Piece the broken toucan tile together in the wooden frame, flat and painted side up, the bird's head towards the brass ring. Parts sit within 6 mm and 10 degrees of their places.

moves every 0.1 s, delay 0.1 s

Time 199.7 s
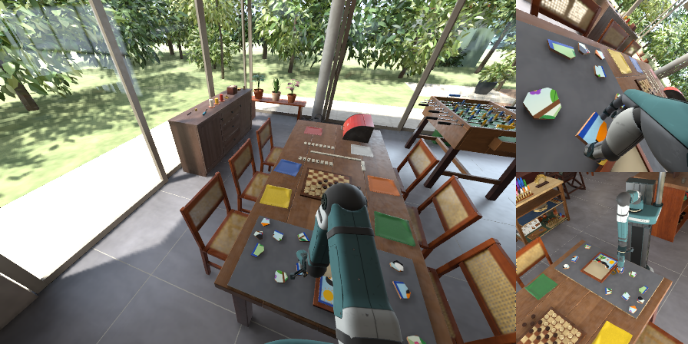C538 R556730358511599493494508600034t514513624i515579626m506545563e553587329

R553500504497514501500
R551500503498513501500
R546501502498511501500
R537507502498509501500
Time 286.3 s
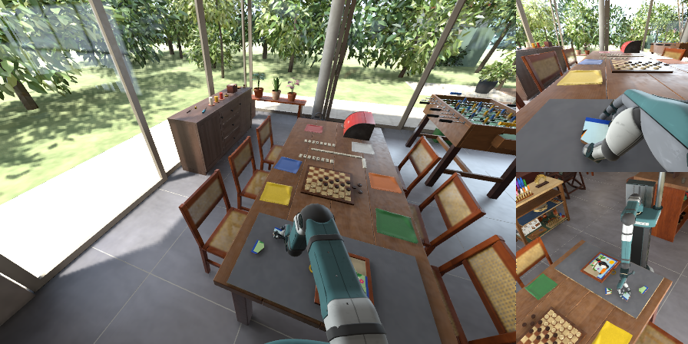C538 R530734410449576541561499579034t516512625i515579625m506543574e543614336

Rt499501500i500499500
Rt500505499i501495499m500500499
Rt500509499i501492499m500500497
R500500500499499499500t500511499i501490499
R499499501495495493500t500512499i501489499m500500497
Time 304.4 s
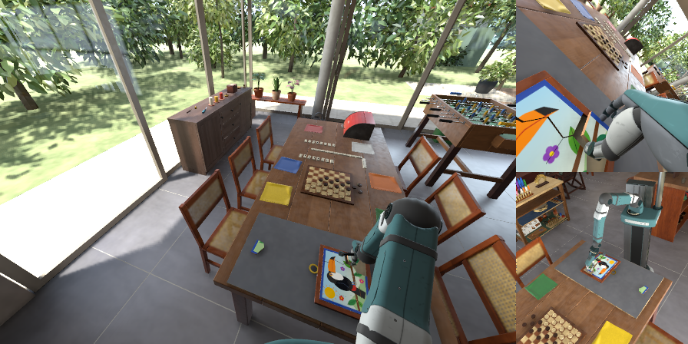C538 R617725368507600494542503591030t515516624i515576625m506545563e589589318

R501503500
R501505501
R501507501
R500508500t500508499i501492499
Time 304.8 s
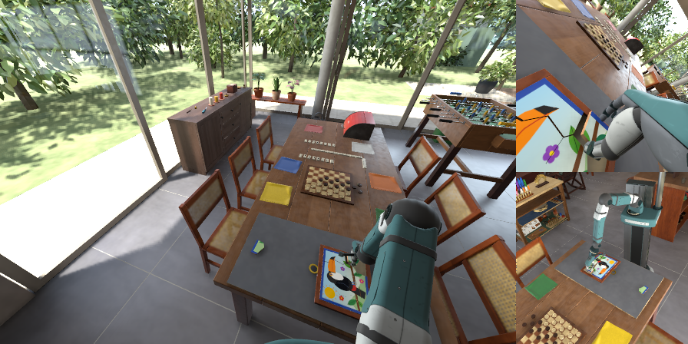C538 R617727368507600494542503591030t516515624i515575625m506545563e589591318

R500507500t500503500i500497500
R500504500t500499500i500501500
Rt500497500i500503500
Rt500495500i500505500
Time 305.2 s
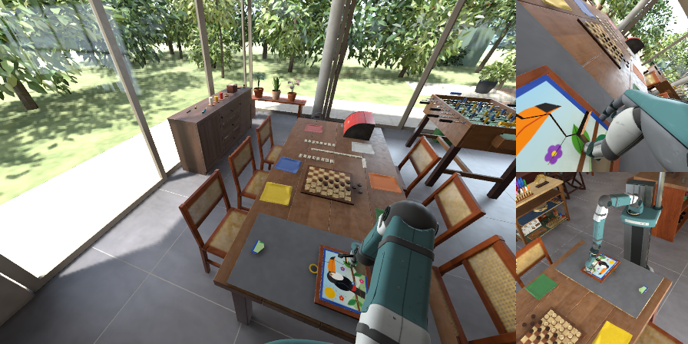C538 R617730368507600494542503591031t516514624i515577626m506545563e589593319

Rt500492500i500509500m500499505
R501500499499500500500t500495500i500507500m500500506
R510499495498501501500t499498500i500503500m500500506
R518498491496503501500m500500506
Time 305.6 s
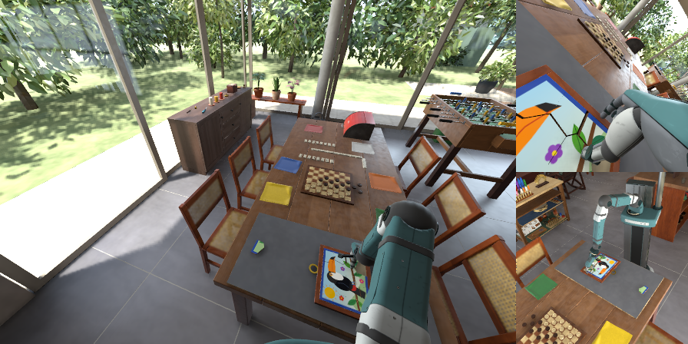C538 R618730368507599493541503591042t516508624i515585626m506544567e590593319

R521498490496504502500m500499505
R519498491496503502500
R512498490495502502500
R504498488495501502500
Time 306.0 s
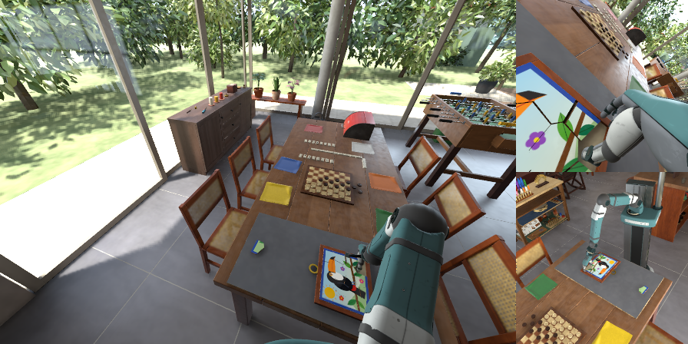C538 R625729364504599488545509589042t515508624i515585626m506543574e593592316

R495498484496500502500
R488499482496499502500
R490502488495498502500
R496505496496498502500
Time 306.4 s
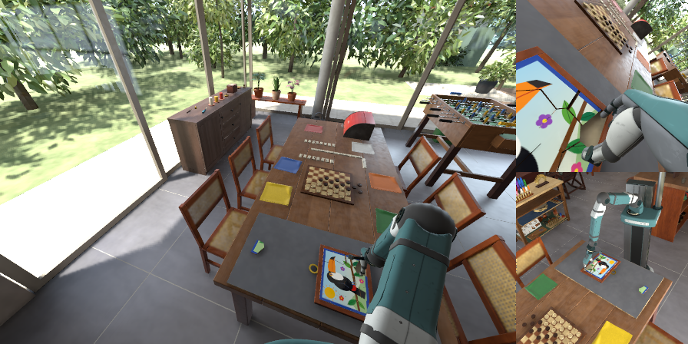C538 R624728358501598481545516588042t515508624i515585626m506543574e594590315

R497505501497498502500
R494502503
R493500503500499500500
R495499502
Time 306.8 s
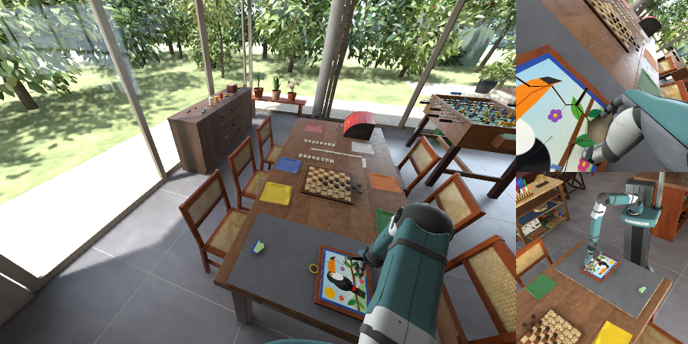C538 R621730357499597477542521588042t515508624i515585626m506543574e593591315

R497500501500499500500
hold
hold
hold
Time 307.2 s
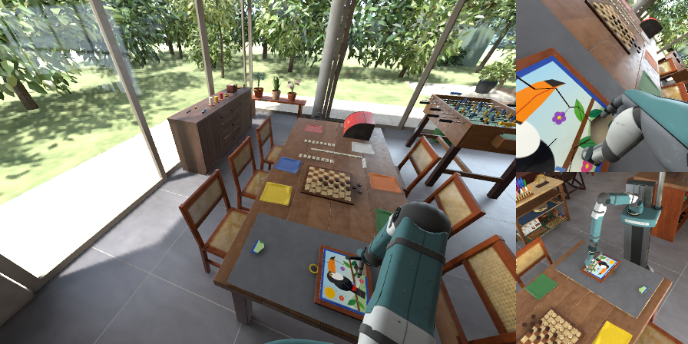C538 R620730358500597477541521589042t515508624i515585626m506543574e593590316

R502491500
R501482500
R488483502501496499500t500504500i500496500
R472489506501491497500t501508500i501492500m500500497
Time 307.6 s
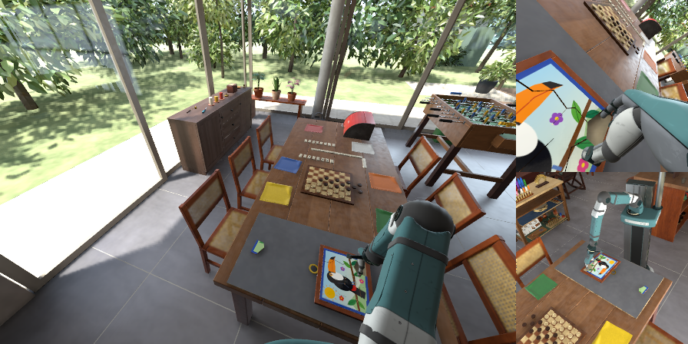C538 R620726358500597477541521589042t515508624i515585626m506543574e592587314

R453495510502484495500t500501500i500499500m500500501
R438498513503479494500t500499500m500500501
R432500514503477494500t500498500
R430500515503477494500
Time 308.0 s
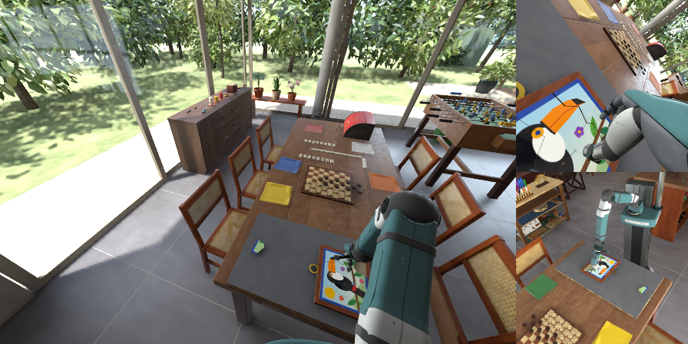C538 R603723361511598481523516596037t515511625i515582626m506543574e582583318

R430501514504476494500
R429501514505476494500
R429501514505476494500
R429501514505476495500
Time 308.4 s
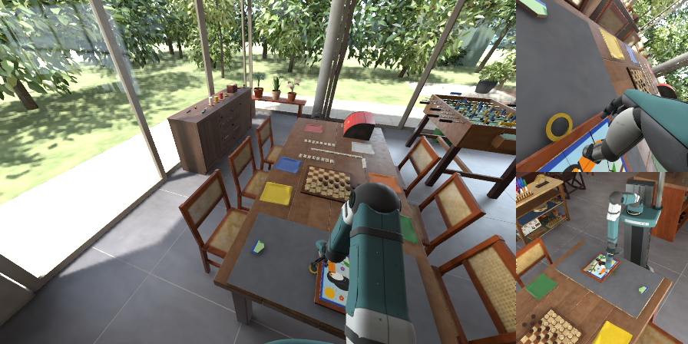C538 R575723367524597493489510599038t515511625i515583626m506543574e565583324

R430500514505477495500
R429500513506477495500
R429501513506477495500
R430501513507478495500
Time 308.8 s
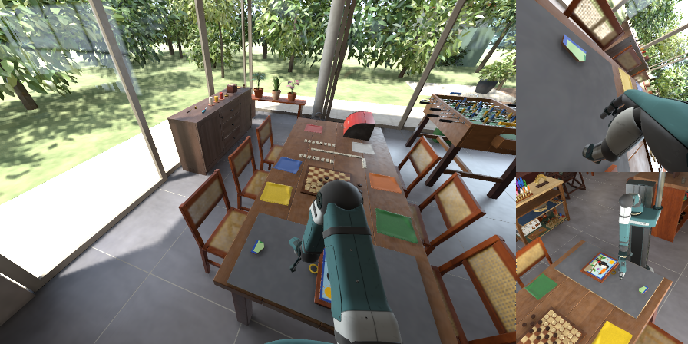C538 R547723374532594510457505590038t515511625i515583626m506543574e546584327

R430501513507478496500
R431501513507479496500
R435501511507481497500
R441501511507483497500
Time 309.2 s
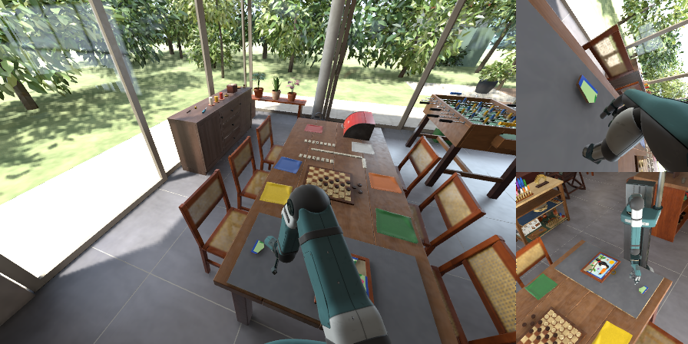C538 R519723380532590530431501572038t515511625i515583626m506543574e529588327

R453504508505487498500
R466506506504491499500
R482505503
R493502500
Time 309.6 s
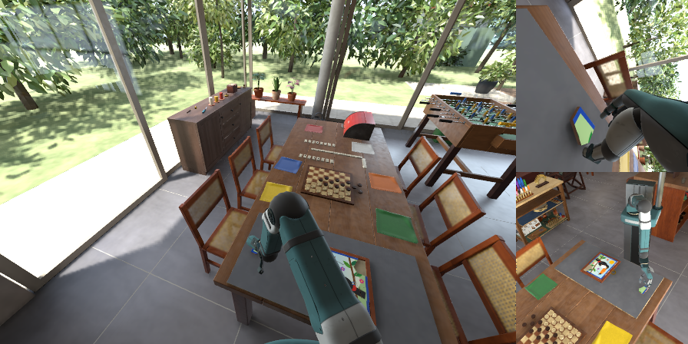C538 R500725384529586542418499558038t515511625i515583626m506543574e519593326

hold
hold
R503509505500501500500
R506518510
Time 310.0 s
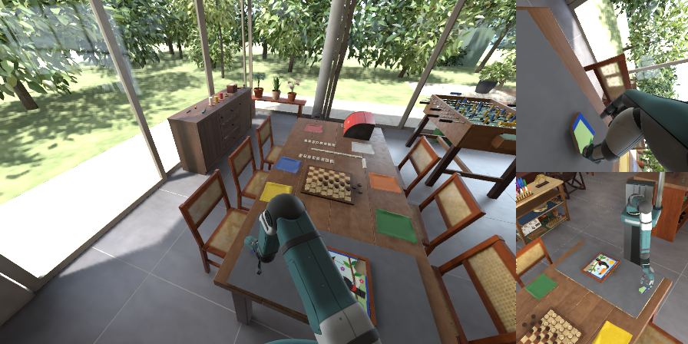C538 R498725384528586543418498557038t515511625i515583626m506543574e518594326

R505520508500501500500
R502515503t500503500i500497500
R500510500500500500500t500504500i500496500
R500507500t500505500i500496500
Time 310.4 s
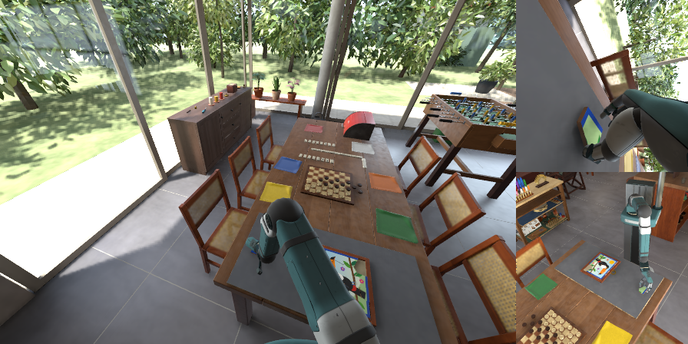C538 R500732387529586543418499558037t515511625i515582626m506543574e518601328

Rt500504500i500495500
Rt500504500i500495500
Rt500504500i500494500
Rt500500499i500498500
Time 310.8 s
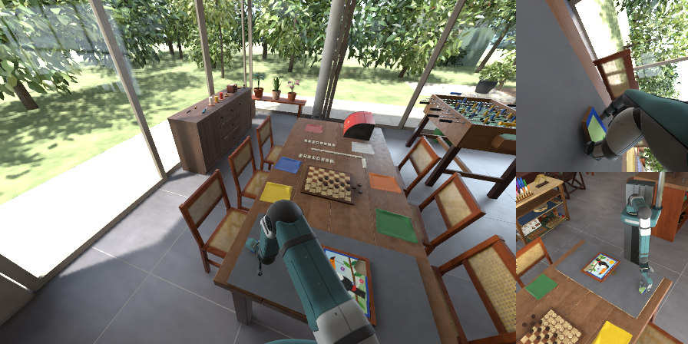C538 R500734387529586543418499558029t515516625i515577626m506543574e518602329

Rt500504499i500495499m500500499
Rt501509499i501492498m500500497
Rt501511499i501490498
R500500500499501501500m500500497
R500499501495506504500t501512499i501490499m500500497
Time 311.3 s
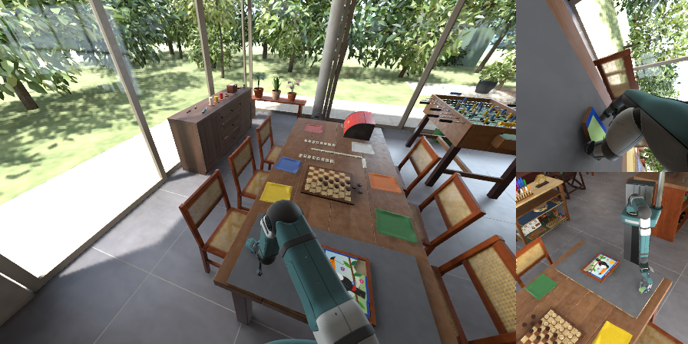C538 R500734387529586543419499558027t515517624i515574625m506543571e518602329

R501499502491512508500m500500497
R502498504487518513500m500500497
R502498504485524516500
R502499504486527518500i501489498m500500497
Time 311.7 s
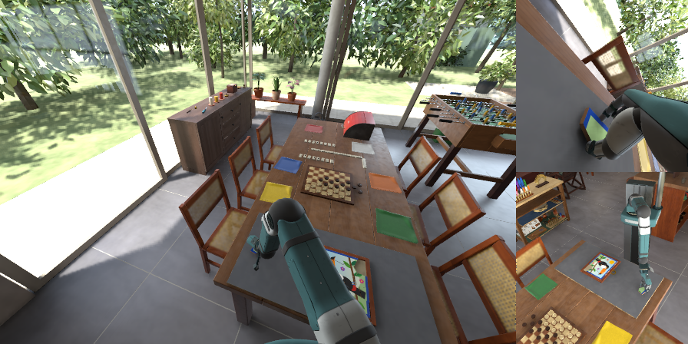C538 R500734387523594524432498573027t514518624i515575626m506543567e519601329

R503499503488528519500
R504500502490528519500t502510499m500500497
R504500501493528519500
R504500501495528520500
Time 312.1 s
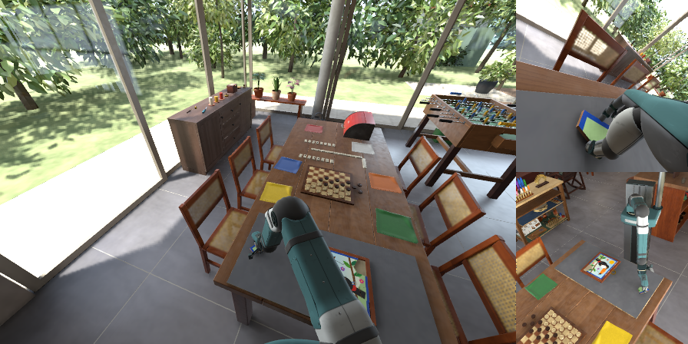C538 R500734387501600502467498595027t514517625i515574625m506543564e522600329

R504500500497527520500m500501499
R504501499499523518500
R503501499500517514500t501508499i500492499
R502500500500510508500t500503500i500497500
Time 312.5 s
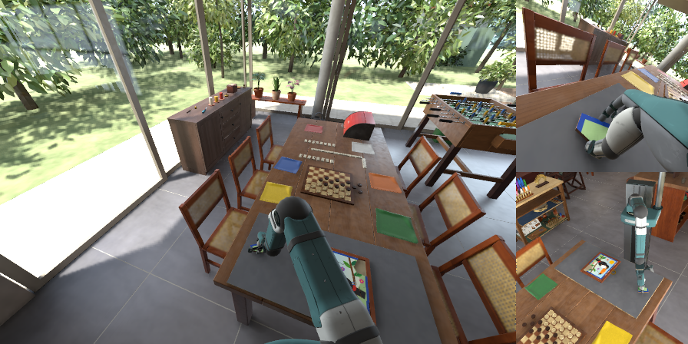C538 R500734387475597503504498600027t515518625i515574625m506544563e524601330

Rt500499500i500501500m500499501
Rt500497500i500503500
Rt500495500i500505500
Rt500493500i500507500m500500505
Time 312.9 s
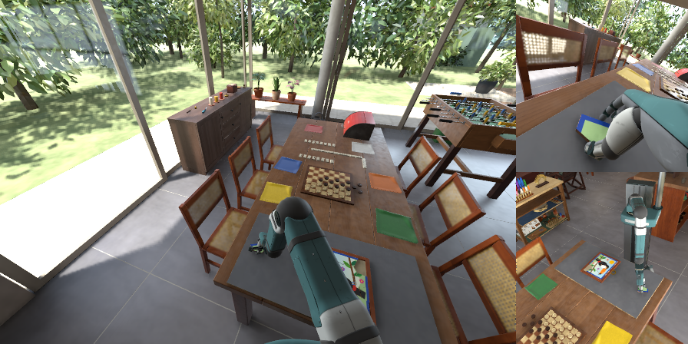C538 R501734387470595504509499600030t515515625i515577626m506543564e524601331

Rt500496500i500505500m500500506
Rm500500506
Rm500500506
R500499500
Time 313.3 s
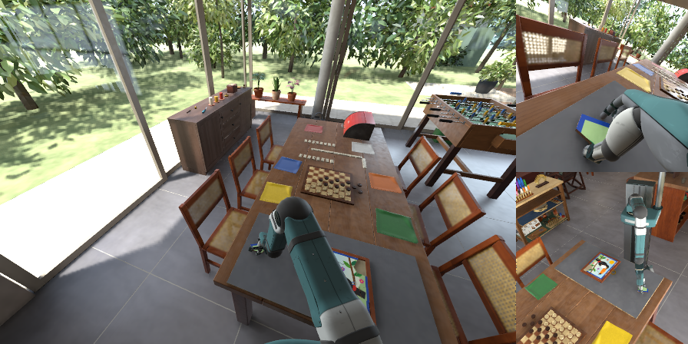C538 R501734387470595504509499600037t514511625i515583626m506543570e524601331

R500497500t500498500i500502500
R500489500501499499500
R501483500501496496500i500502500
R501486500501490491500
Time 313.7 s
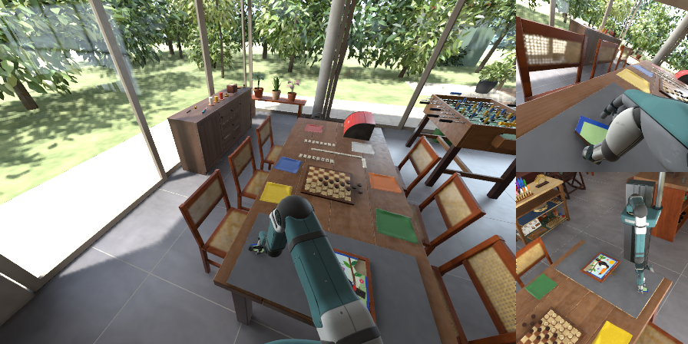C538 R501731387471596505508498600040t515509625i515584626m506543574e525600330

R502494500501484486500
R502495500502479482500
R502492500503476481500
R501491499502480484500
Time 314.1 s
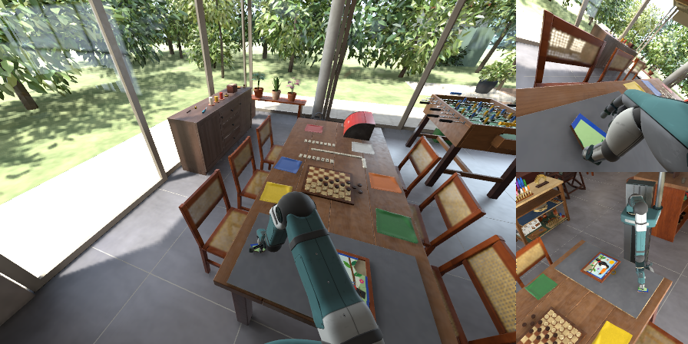C538 R502728387492600502482496598040t515509625i515585626m506543574e525595328

R501492499501486489500
R501495500501492494500
hold
hold
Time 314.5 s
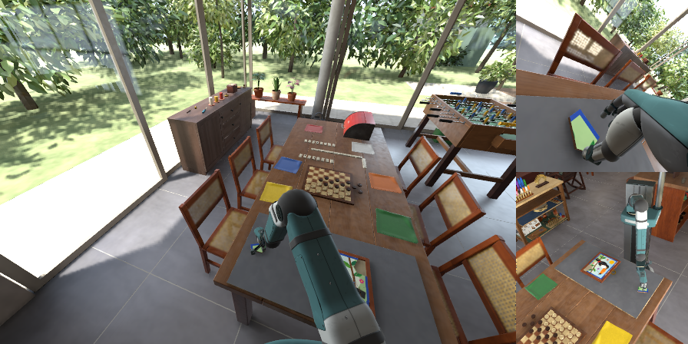C538 R503725387505600504463498593040t515509625i515585626m506543574e525591327

hold
R501509500500499499500
R502518500500498498500
R502520500
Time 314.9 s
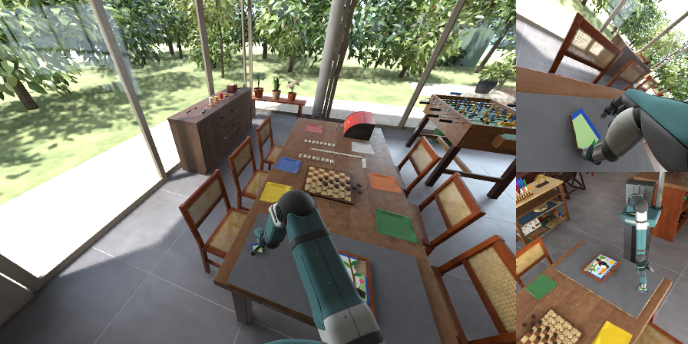C538 R504727387506600504463499593040t515509625i515585626m506543574e524592328

R501515500t500503500i500497500
R501510499501500500500t501503500
R500507500i500496500
Rt500503500i500495500
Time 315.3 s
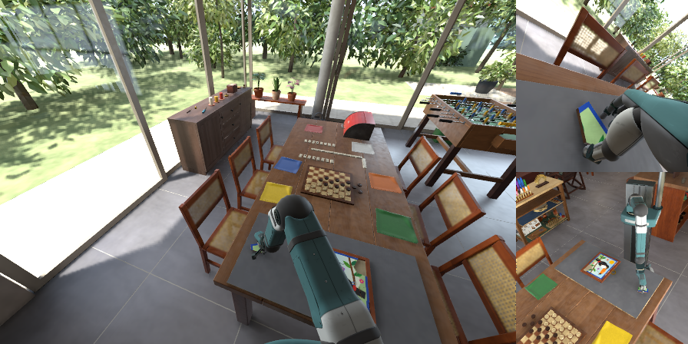C538 R504733387507600505462498592037t515511625i515582626m506543574e524598330

Rt500503500i500495500
Rt500503500i500495500
Rt500503500i500499500
Ri500497500
Rt501506499i501493499m500500498
Rt501510499i502488498m500500497
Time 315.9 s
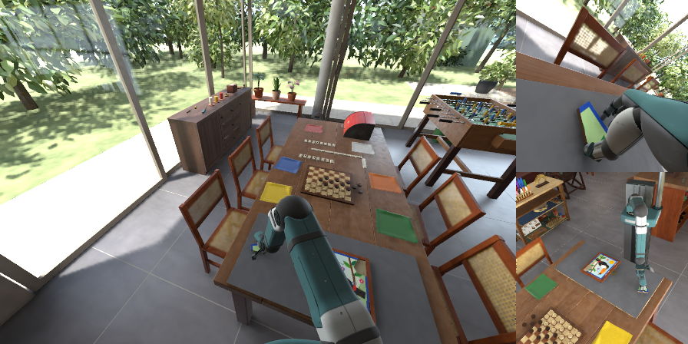C538 R504734387507600505462498592032t515514625i515578626m506543574e524599330

R501500500500501501500m500500497
R501500500498507505500t500512499i501489499m500500497
R502500500496515510500m500500497
R503500501496523517500m500500497
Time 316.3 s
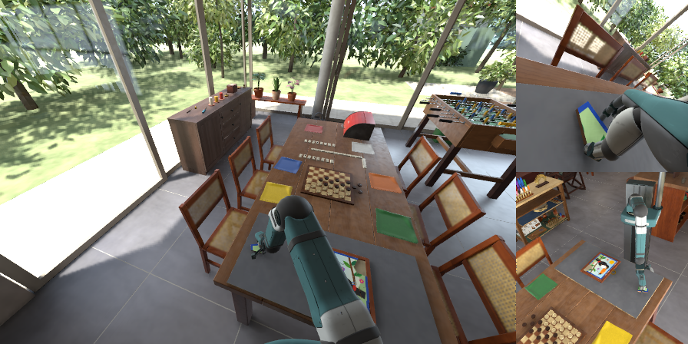C538 R504734387502600503468498595031t515514625i516576626m506543570e524599330

R505501500497529522500i501489498m500500497
R505501499499531525500
R505501498501530526500t503511499m500500497
R504502498504525523500
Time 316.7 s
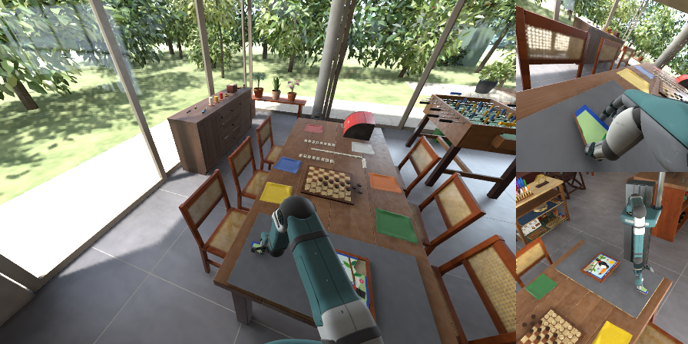C538 R504734387472596505510498599030t513515625i516576625m506543566e526600331

R504502498505519519500t502508499i500492499
R503501498503511511500t499503500i500497500m500500501
R501501500t498499500i500501500m500500502
Rt498497500i500503500
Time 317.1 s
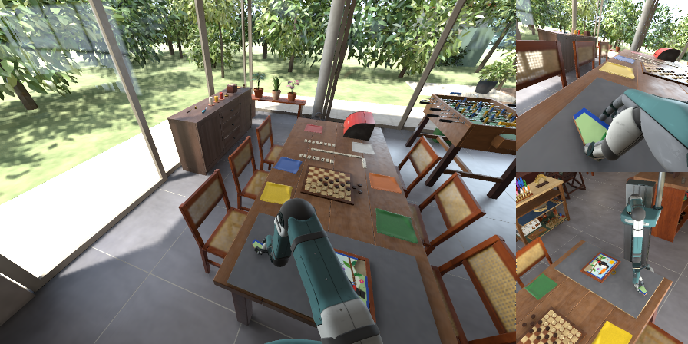C538 R505734387453587518533499594031t515514625i515576626m506543565e527604332

Rt499495500i501505500
Rt500493500i500508500m500500504
Rt501492500i500506500m500500506
Rt501493500i500503500m500500506
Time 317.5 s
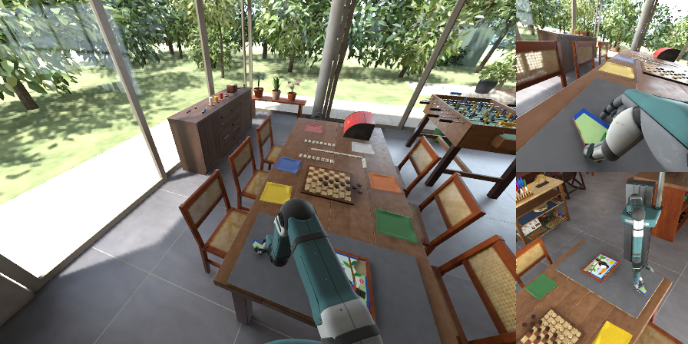C538 R505734387453587517533499594038t514511625i515584626m506543569e527604332

hold
R500499500t500497499m500500502
R500497500t500490499i500508500
R500489500501498498500t500488499i500513500
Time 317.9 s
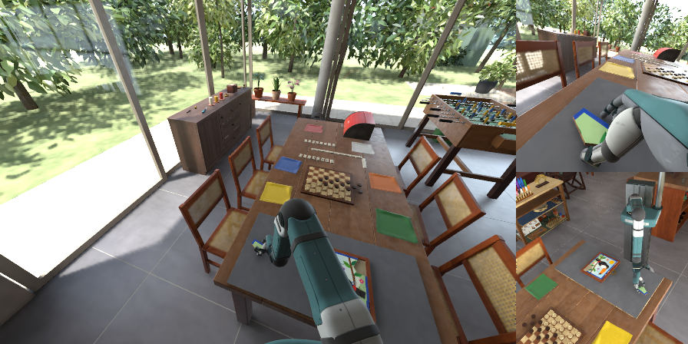C538 R505734387453587517533499594045t515505624i515585626m506543573e527604332

R499483500502495496500t500492500
R497486501503490490500
R495494501504483484500
R493498501506476477500
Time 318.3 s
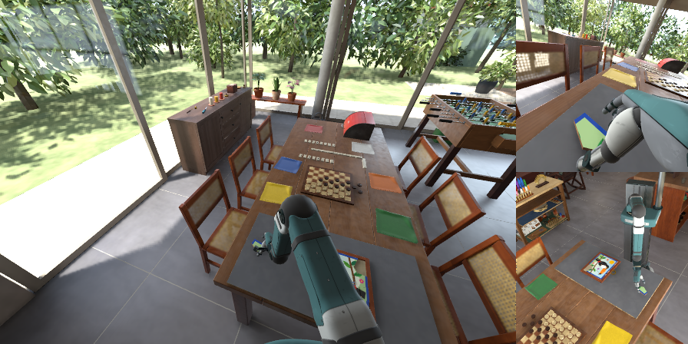C538 R505729387461591516522493597061t515495624i515598626m506543574e527599331

R491499500508471473500
R490498499509469471500
R490498499509468471500
R491497498509468470500
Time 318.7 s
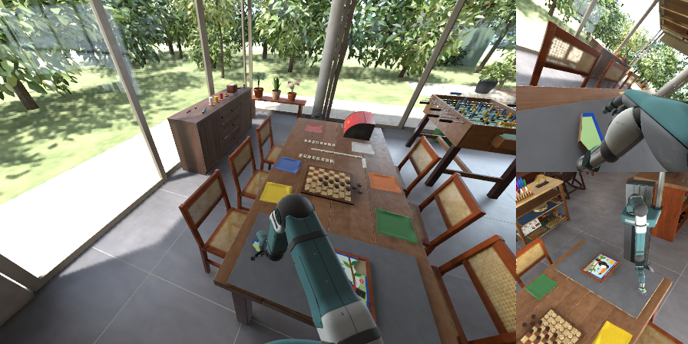C538 R502729387492598517475481595061t515495624i515598626m506543574e524598330

R491495497509469471500
R492494497509471473500
R493495497509473475500
R494496498507478480500
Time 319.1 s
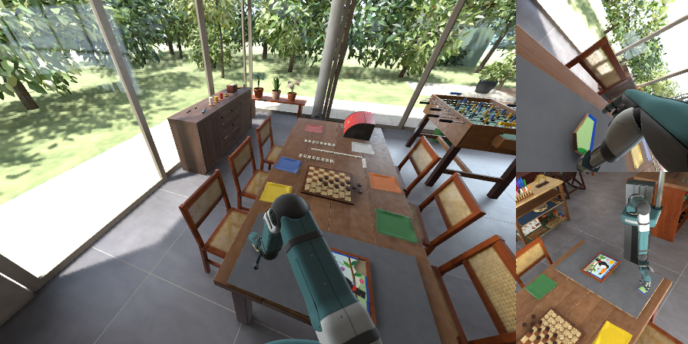C538 R500726387521592533431490572061t515495624i515598626m506543574e521595328

R496497499505485486500
R498498499503493493500
R499500499501498498500
hold
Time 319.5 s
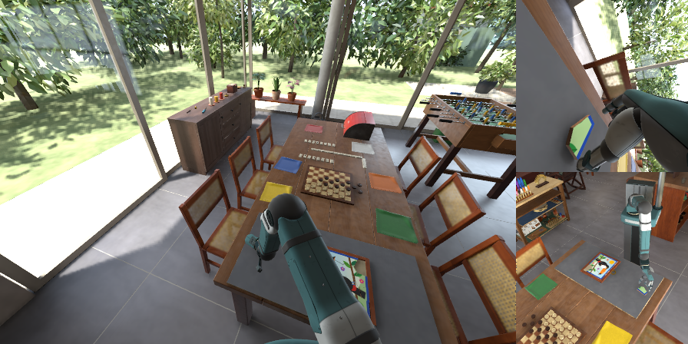C538 R499725387529585544418499557061t515495624i515598626m506543574e519594326

R500500500
R501501501500500500500
R503509505502499499500
R504518508503499498500
R503519506502499499500
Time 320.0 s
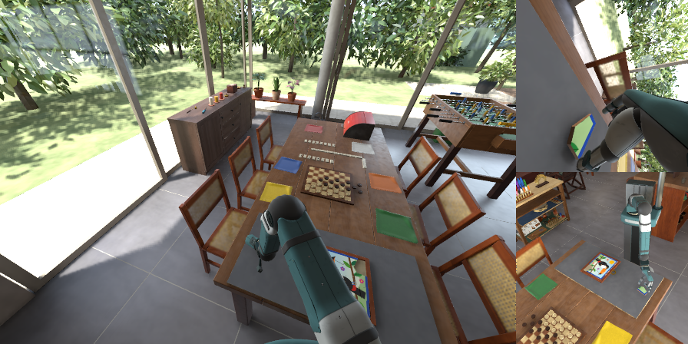C538 R500728388529584546417498556061t515495624i515598626m506543574e519596327

R501515502t500504500i500497500
R500510500t500505501i500496501
R500507500t500505500i500496500
R500504500t500505500i500497500
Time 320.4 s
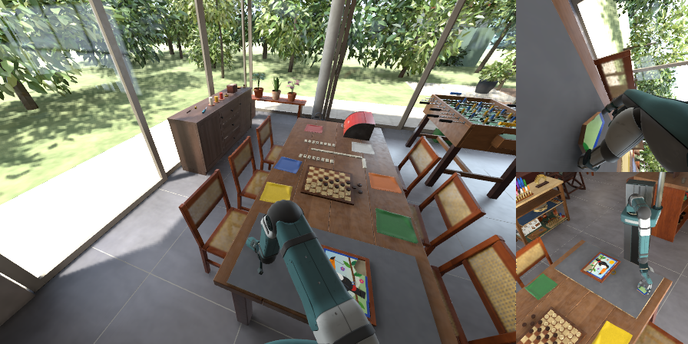C538 R500734389530583547417498556055t515499625i515595626m506543574e519603329

R500501500
Rt500499500i500497500
Rt500499500
Rt500503500i499500500
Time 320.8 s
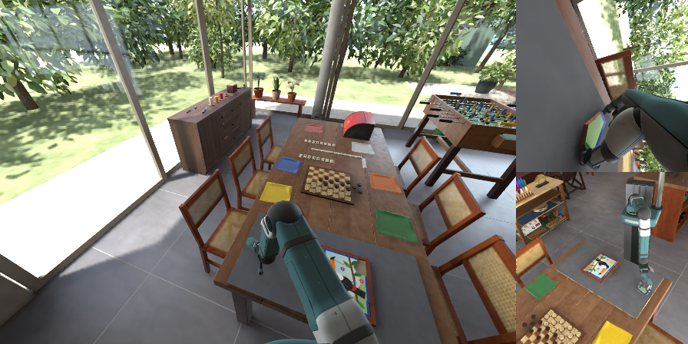C538 R500734389530583547417498556052t515501624i516592626m506543574e518604329

Rt500508500i500497500m500500499
Rt500511501i500492501m500500497
R500500500499501500500t500510501i501490501
R501499501495505504500t500511500i500489500m500500497
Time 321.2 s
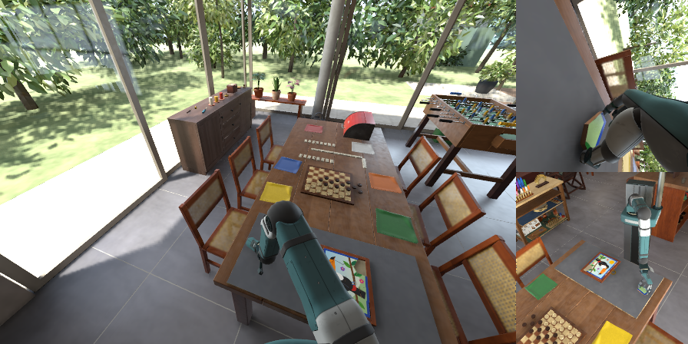C538 R500734389530583547417498556049t515504625i515591626m506543572e518604329

R501499502490511508500m500500497
R501498504486517512500m500500497
R501498504485522516500m500500497
R502498504485526518500
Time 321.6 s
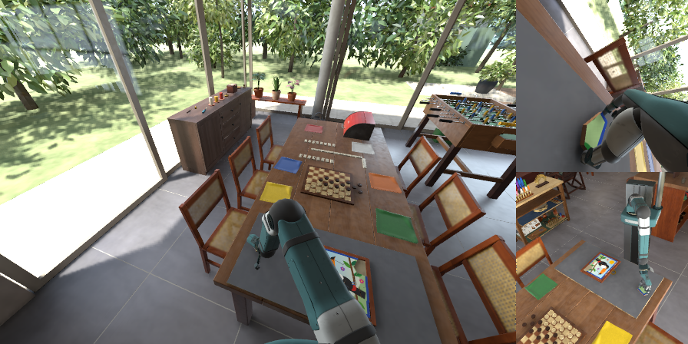C538 R500734390525593528429498570049t514504624i515591625m506543568e520602329

R503499503487527518500t502510500i501489501m500500497
R503499502490527518500
R503499502492526518500
R503500502494523516500m500501498
